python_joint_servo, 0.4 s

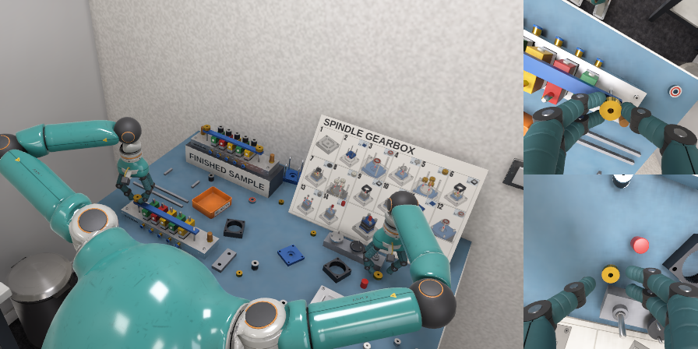R joints 118 85 -87 93 104 -86 -78, 543 -348 48, 0 0 -100, -35 93 0, 33, tips 0 -26 146, 12 24 147, -12 24 147. L joints 125 118 -84 134 -69 91 159, 338 359 90, 0 -1 -100, -43 90 -1, 15, tips 0 19 145, 12 -13 146, -12 -13 146. Torso joints 377. Base. Camera -378 -455 1014, 69 38 -62, 53 -85 7
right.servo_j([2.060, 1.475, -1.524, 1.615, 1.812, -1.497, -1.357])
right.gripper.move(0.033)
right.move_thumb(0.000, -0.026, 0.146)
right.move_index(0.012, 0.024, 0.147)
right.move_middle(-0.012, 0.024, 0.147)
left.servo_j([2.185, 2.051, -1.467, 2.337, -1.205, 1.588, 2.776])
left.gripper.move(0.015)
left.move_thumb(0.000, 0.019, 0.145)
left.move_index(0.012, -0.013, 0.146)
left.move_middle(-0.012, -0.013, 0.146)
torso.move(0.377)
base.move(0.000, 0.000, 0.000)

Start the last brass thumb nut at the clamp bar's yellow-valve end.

right.servo_j([2.008, 1.460, -1.530, 1.612, 1.788, -1.444, -1.356])
right.move_middle(-0.012, 0.025, 0.147)
left.servo_j([2.185, 2.052, -1.467, 2.336, -1.207, 1.588, 2.774])
left.gripper.move(0.000)
left.move_thumb(0.000, 0.010, 0.142)
left.move_index(0.012, -0.007, 0.144)
left.move_middle(-0.012, -0.007, 0.143)
